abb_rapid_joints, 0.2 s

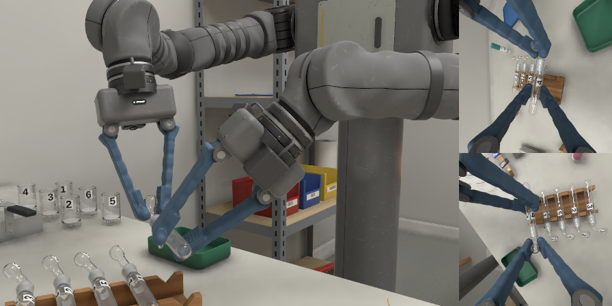R joints 76 9 -72 55 -132 99 -52, 672 2 108, 5 25 -97, 91 -42 -7, 9. L joints 62 34 -68 83 -125 53 -92, 710 86 96, 50 -52 -70, -66 30 -69, 16. Camera 1039 463 267, -74 -65 -14, -66 75 -1
T_ROB_R: MoveAbsJ [75.7,8.6,-71.9,54.7,-132.2,99.0,-52.3], vmax, fine, tool0;
T_ROB_R: g_MoveTo 8.6;
T_ROB_L: MoveAbsJ [61.5,34.4,-68.5,83.0,-125.5,53.0,-91.5], vmax, fine, tool0;
T_ROB_L: g_MoveTo 15.6;

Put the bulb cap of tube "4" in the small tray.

T_ROB_R: MoveAbsJ [75.3,10.6,-71.9,57.6,-132.2,99.4,-51.6], vmax, fine, tool0;
T_ROB_R: g_MoveTo 0.0;
T_ROB_L: MoveAbsJ [61.6,34.4,-68.5,83.0,-125.7,53.1,-91.4], vmax, fine, tool0;
T_ROB_L: g_MoveTo 0.0;
